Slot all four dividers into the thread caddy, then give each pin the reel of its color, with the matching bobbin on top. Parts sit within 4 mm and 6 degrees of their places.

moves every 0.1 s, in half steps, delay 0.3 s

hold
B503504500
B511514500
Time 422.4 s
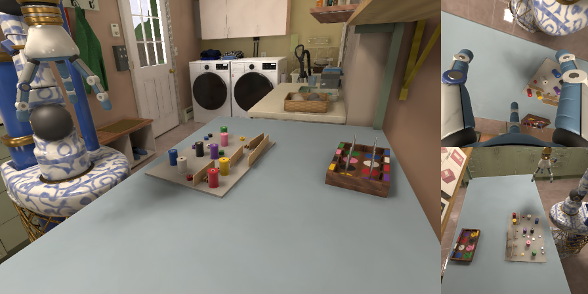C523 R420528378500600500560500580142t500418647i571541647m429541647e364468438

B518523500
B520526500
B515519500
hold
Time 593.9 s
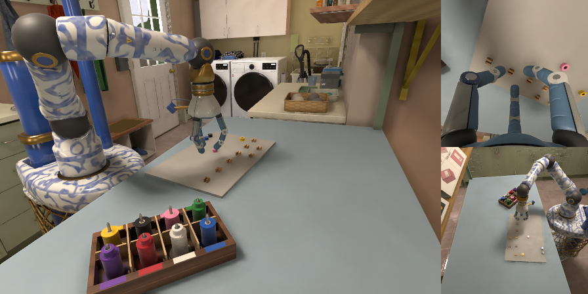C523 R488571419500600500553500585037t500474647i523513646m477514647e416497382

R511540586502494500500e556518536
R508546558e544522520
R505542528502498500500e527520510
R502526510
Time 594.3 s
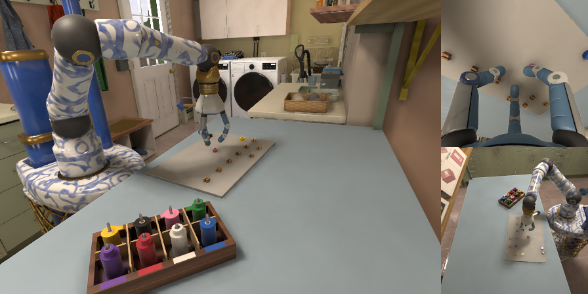C523 R491575442500600500548501588037t500474647i523513646m477514647e428498391

hold
hold
R498498500500500500500
R500500500t500503500i499500501m502498500
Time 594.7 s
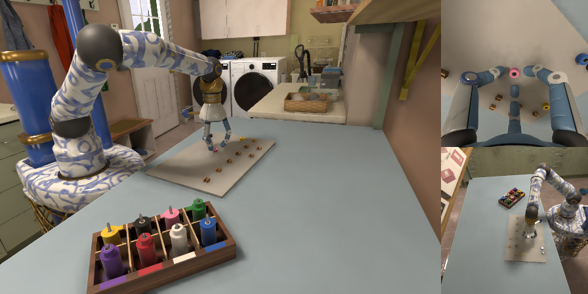C523 R492584450499600500546500589037t500474647i523513646m477514647e435502395

R500510500t500505500i497499501m504497500
R500518500t500505500m504497500
R500516500t500505500i495497500m505497500
R500512500t500505500i495497500m505497500
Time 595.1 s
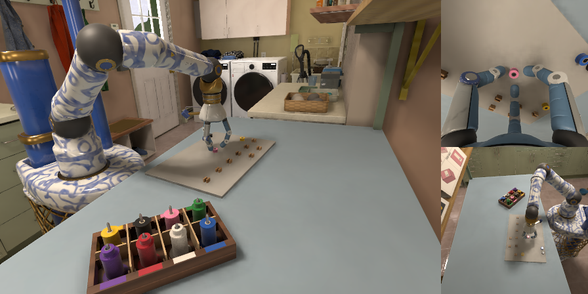C523 R492584450499600500546500589037t500474647i523513646m477513647e435502395

Rt500505500i495497500m505497500
Rt500505500i495497500m505497500
Rt500505500i494497500m505497500
Rt500505500i494497499m505497500
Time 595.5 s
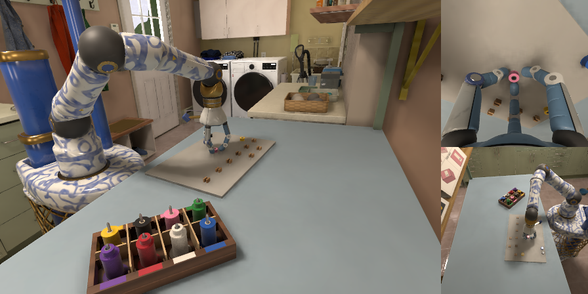C523 R492587450499600500546500589025t500481647i519511647m483510647e436503395

Rt500500499i493496499m501500500
Ri493496499
Rt500506497i492496496m507495496
Rt500512495i487493492m514491492
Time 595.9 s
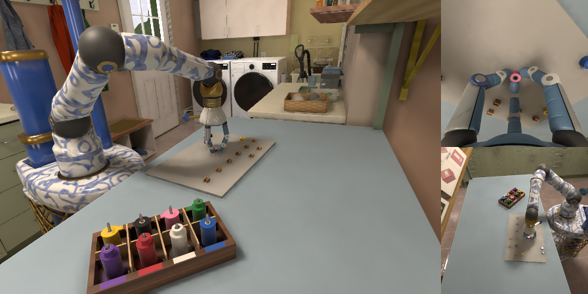C523 R492587451499600501546500589017t500485647i516509648m487508648e436503395

R501500496t500516493i483490488m519489488
R501478496i483490490
R498454492500502500500t500511495i486492493m516490491
R492436469500510500500t500509496i489494494m513491493e464474486
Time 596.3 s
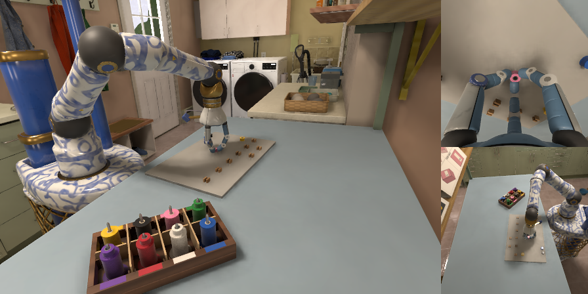C523 R492587451499600500546500589014t500486646i514508647m487508647e436503395

R488428443500518500500t500510496i488493494m514491492e449470476
R482440420500528500500t500511495i486492492m516490491e437470470
R480460410498534500500t500513494i484491491m518489490e435474471
R482476408498538500500t500514493i483491490m518489489e440480474
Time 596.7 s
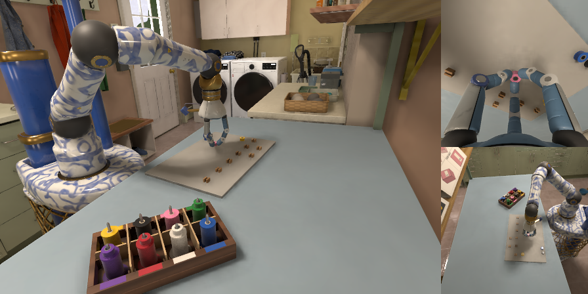C523 R492579448500600501549500587013t500487646i514508647m487508647e432499394

R482484412498540500500e445484478
R482490420500538500500
R483492422500538500500
R483494424498538500500
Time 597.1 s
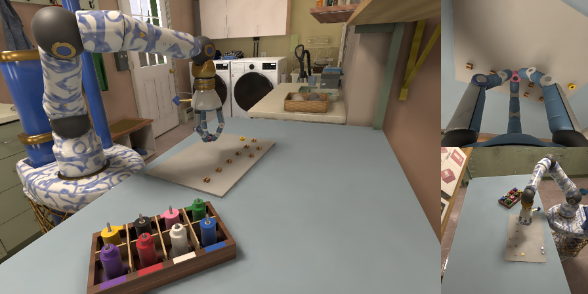C523 R488568429500600500568500573013t500487647i514508647m488507647e418493387

R484494426498538500500
R484494426498538500500e467496490
R484494426500540500500
R486492427500540500500
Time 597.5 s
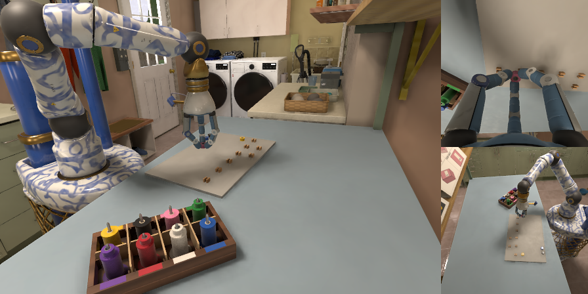C523 R484567411501600500586499551013t500487647i514508647m487507647e408491384

R485492430500538500500
R484494428498538500500
R486494425498538500500
R485492423500538500500e483504490
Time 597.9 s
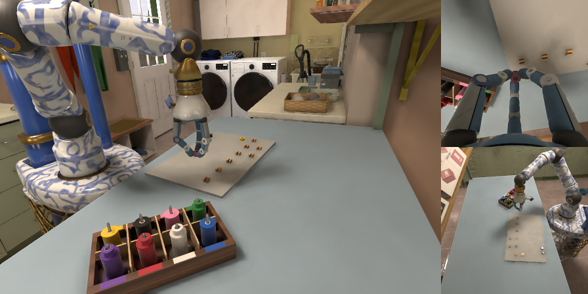C523 R481565395501600501597499523013t500487647i514508647m487507647e401490382

R483492422500538500500e483506488
R481494416498538499500e485506489
R482496412498538499500
R482502408500536500500
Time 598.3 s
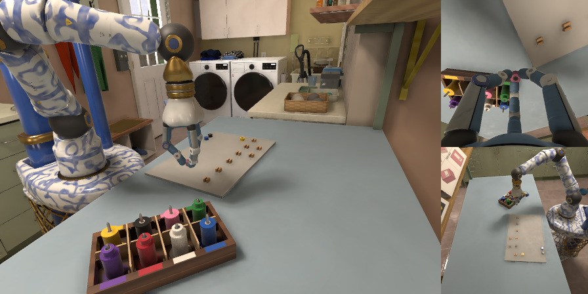C523 R478564379500600500600500495013t500487647i514508647m487507647e397489381

R481508406500534500500
R484518428498526500500
R491524453498516500500
R496518476
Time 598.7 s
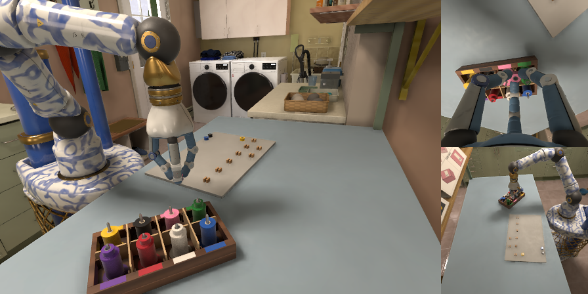C523 R474563360501600500594499467013t500487647i514508647m487507647e394492378

Rt499513493i484491491m518488488
hold
hold
R500500502498500499500
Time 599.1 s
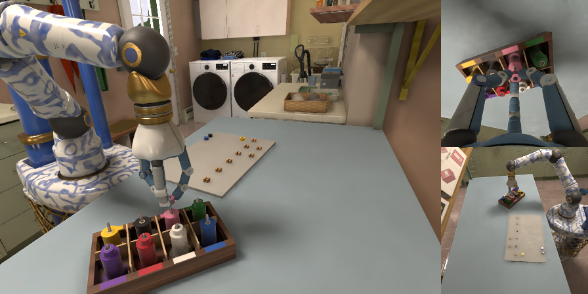C523 R472567348500600500589500454013t500487647i514508647m487507647e395495375

R499502502
R499510502500500498500
R500520500e494510491
R500522500t499513493i485489491m519491489e497510488
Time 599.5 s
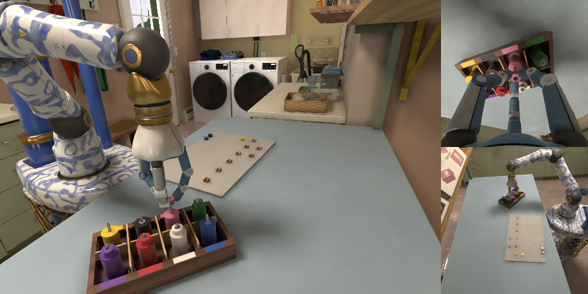C523 R472568348501600499589499454013t500487646i513508647m487506647e394494375

R498518500e498506492
R498514500
R500512500
hold
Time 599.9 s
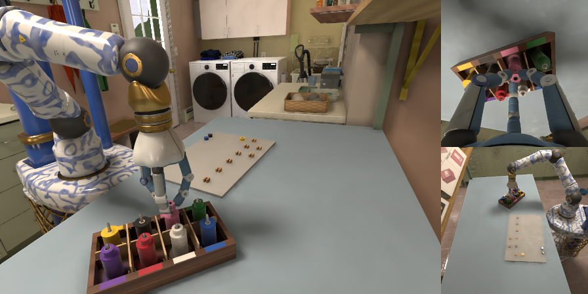C523 R472571348502600499589498454013t500487646i513509647m487505647e394496374

hold
Rt499513494i486488491m520492489
Rt499513494
Rt499510495i489491493m515494492
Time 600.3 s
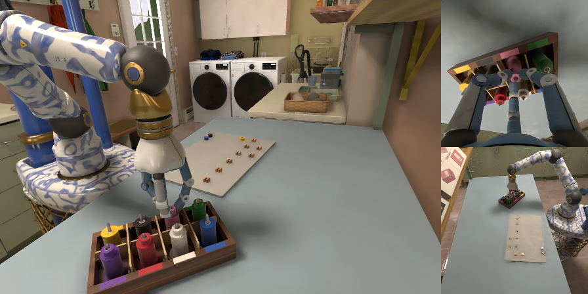C523 R472573348502600499589498454013t500487646i513509647m487506647e394496373

R500500500t500504498i496498498m505497498
R500502500t500500499i499502500m499499500
Rt500499500i500502500m498499500
Rt500498500i501502500m498500500
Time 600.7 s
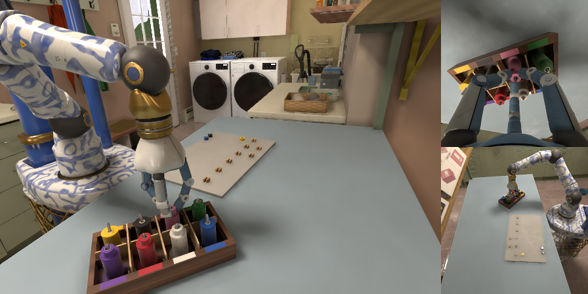C523 R472573348502600499589498454013t500487647i514508647m488507647e394496373

Rt500498500i502502500m498500500
R500496500t500494499i504503499m495503499
R500478500t500490499i508504499m491506499
R499462506t500491500i506502500m493505500
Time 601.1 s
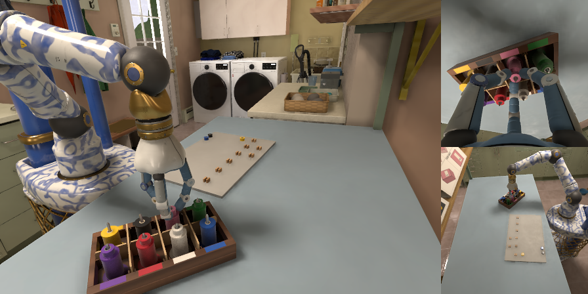C523 R472574348502600499589498454017t500485647i515510647m485507647e394496373

R503462538500492500500m495504500
R507470570500482500500
R509484595500474502500i501500500e496474526
R509494603500470502500e499480523
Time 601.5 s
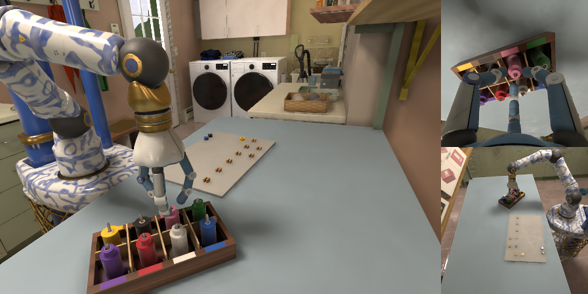C523 R472570349502600499589498454033t500476646i521513646m479511647e393495375

R509502603500468502500e503484520
R511506602500464502500e507486519
R510506599500464502500e512490516
R509506595502464501500e513494511
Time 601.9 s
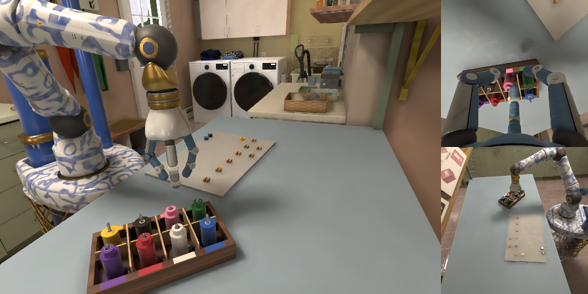C523 R473565367502600499596498471036t500474647i523513647m477513647e392489380

R508506591502464500500e516496508
R509506588502464500500e520498507
R509506586500464502500e525500508
R509506586500464502500e529502507
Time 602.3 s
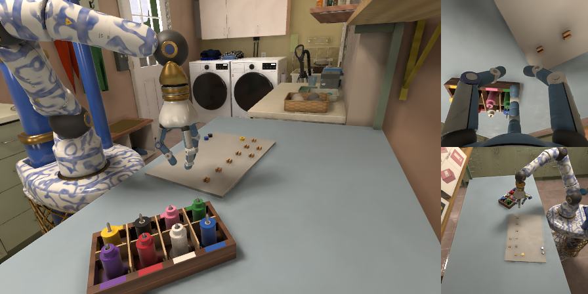C523 R475566389501600499600499497037t500474647i523513647m477513647e395486384

R508504584502462501500
R508504583502464501500
R508506583502464500500
R506506585502464500500
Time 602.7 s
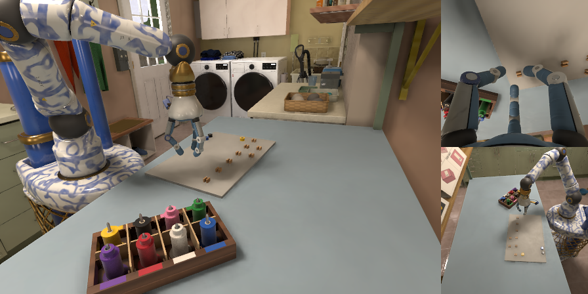C523 R477568408501600498597500524037t500474647i523513647m477513647e400486387

R507504587500464500500e547510513
R509504586500464502500
R511506588502464501500
R510506590502464500500
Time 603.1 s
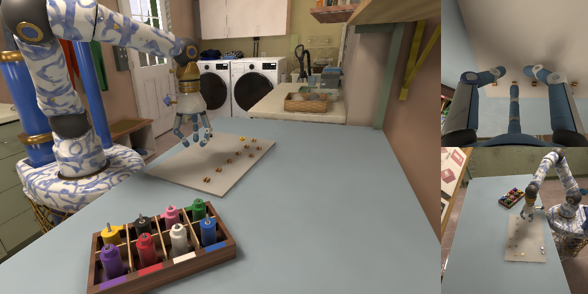C523 R478569426501600499587500550037t500474647i523513647m477513647e408486390

R509506595502464500500
R510508599502464500500e562520536
R510512600502466500500e566524542
R510518600502468500500e566524550
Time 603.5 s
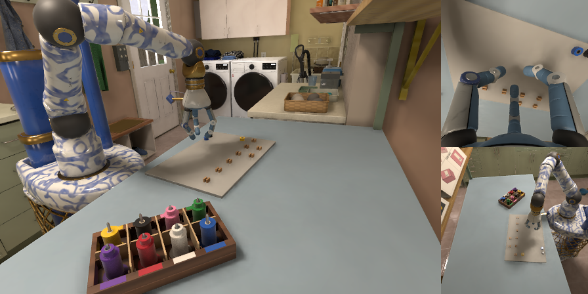C523 R480570446500600499570501571037t500474647i523513647m477513647e419489395

R509530595500472500500e562528553
R508542583502478500500
R506546556502486500500
R503540528502492500500
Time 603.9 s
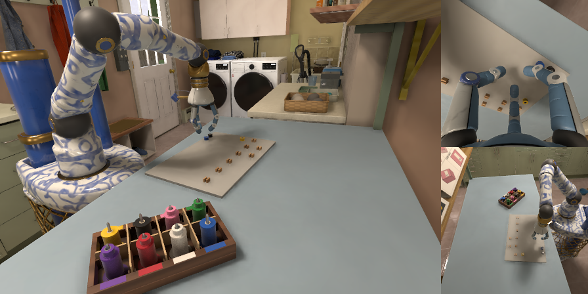C523 R482573468500600500549501587037t500474647i523513647m477513647e434493405

R500524510
R500508502
hold
hold
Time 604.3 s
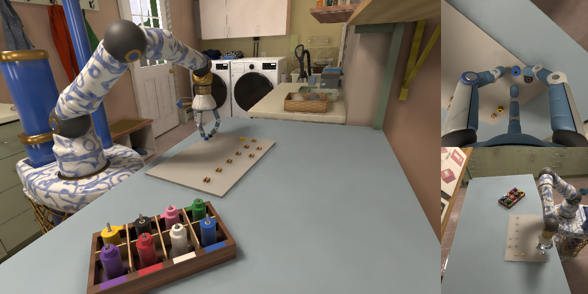C523 R483583481499600500539501592037t500474647i523513647m477513647e443499413

R500510500t500503500i497498500m503499500
R498518500t500505500i495497500m505498500
R498518500
R500512498t500505500i495497500m504497500
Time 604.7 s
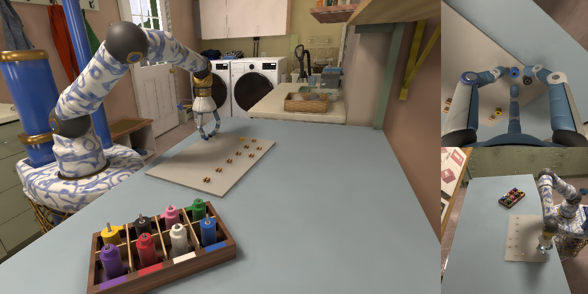C523 R483584481499600500538500592037t500474647i523513647m477513647e443499413

R500504500502502500500t500505500i495497500m504497500
R500502500t500505500m504497500
Rt500505500i494497500m505497500
Rt500505500i494497499m505497500
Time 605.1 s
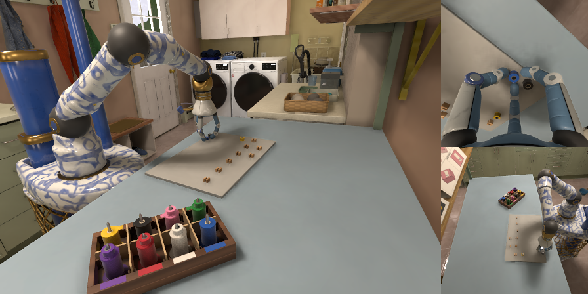C523 R483587482499600500538500592026t500480647i518510647m481511647e444500413

Rt500505500i494497499m505498500
Rt500501500i493497499m501500500
Rt500503499i495498498m504497498
R501504496498500499500t500507496i488494494m510494494
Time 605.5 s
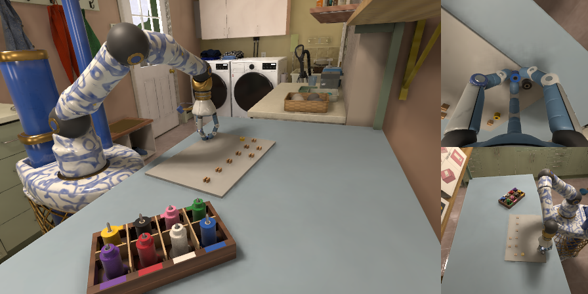C523 R483587482499600501539499592017t500486647i516509648m485508647e444500413

Rt500512493i483491490m517490490
R501500498t500513493i481489489m518490489
R501480498m517490490
R502454491500502500500e485486491
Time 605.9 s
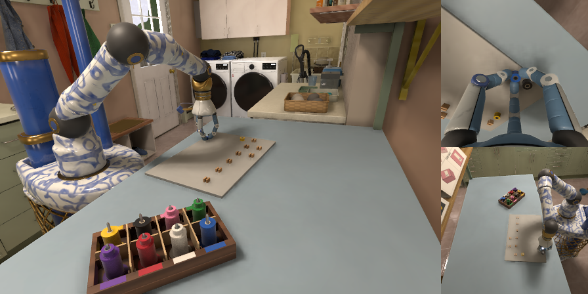C523 R483587482500600501539499592015t500487647i515508647m486508647e444500413

R501434469500508500500e470476477
R502432442500516500500e455468466
R503444419500526500500e446470456
R503460404498534500500e443474452
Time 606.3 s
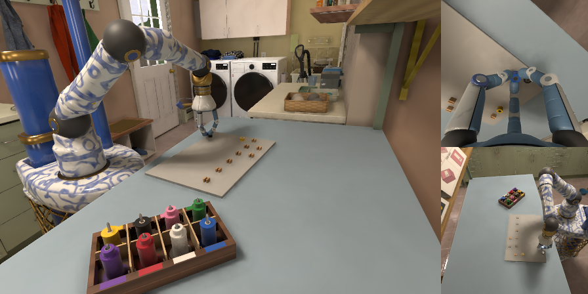C523 R483580480500600501540499592013t500488646i514508647m487507646e442499412

R502476401499536502500
R502486407500538502500
R503492411500538500500
R503494413498538500500
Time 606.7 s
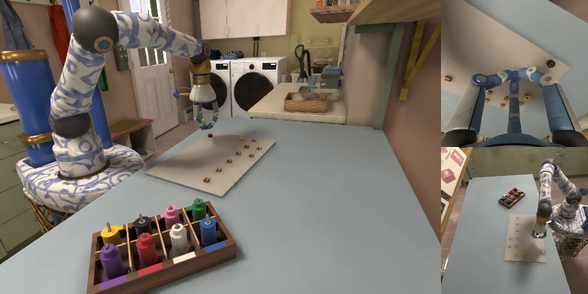C523 R484569462500600501558499581013t500488646i514508647m487507646e431492403

R502496417498538500500e463494476
R503496421498538500500
R503494421500538500500
R502494423500538500500
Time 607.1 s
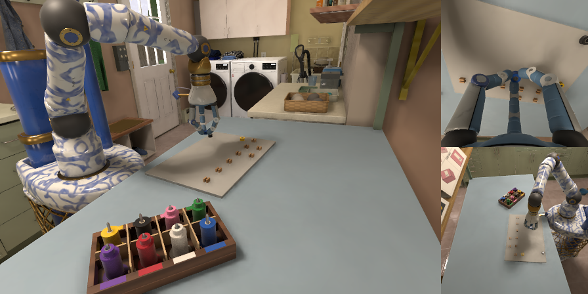C523 R485567442500600501579499561013t500488646i514508647m487507646e420489396

R502496425498536500500
R504496425498538500500
R504494425500538500500e480500486
R503494427500538500500e482502486
